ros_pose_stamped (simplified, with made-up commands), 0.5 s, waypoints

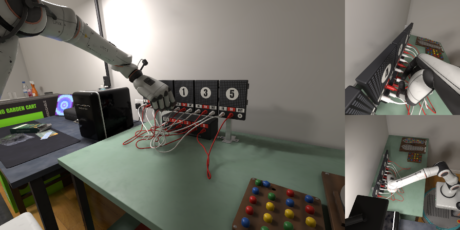R 721 95 900, 39 2 -92, -1 -100 -3, 0, tips 26 53 154, 26 79 157, 9 64 90, -14 61 81, -31 59 73. Base. Camera 131 -386 1097, 77 58 -28, 59 -81 -6
pose: {position: {x: 0.7211, y: 0.0946, z: 0.9004}, orientation: {x: -0.980, y: 0.010, z: -0.200, w: 0.013}}
gripper: {position: 0.0000}
thumb: {thumb_x: 0.0259, thumb_y: 0.0533, thumb_z: 0.1545}
index: {index_x: 0.0258, index_y: 0.0795, index_z: 0.1568}
middle: {middle_x: 0.0093, middle_y: 0.0637, middle_z: 0.0901}
ring: {ring_x: -0.0140, ring_y: 0.0606, ring_z: 0.0805}
little: {little_x: -0.0308, little_y: 0.0591, little_z: 0.0730}
base: {forward: 0.0000, left: 0.0000, turn_left: 0.000}

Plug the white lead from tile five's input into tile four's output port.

pose: {position: {x: 0.7288, y: 0.0946, z: 0.8996}, orientation: {x: -0.984, y: 0.018, z: -0.179, w: 0.012}}
gripper: {position: 0.0002}
thumb: {thumb_x: 0.0269, thumb_y: 0.0573, thumb_z: 0.1524}
index: {index_x: 0.0259, index_y: 0.0764, index_z: 0.1554}
middle: {middle_x: 0.0093, middle_y: 0.0638, middle_z: 0.0903}
ring: {ring_x: -0.0141, ring_y: 0.0608, ring_z: 0.0806}
little: {little_x: -0.0301, little_y: 0.0591, little_z: 0.0733}
base: {forward: 0.0001, left: 0.0000, turn_left: 0.000}
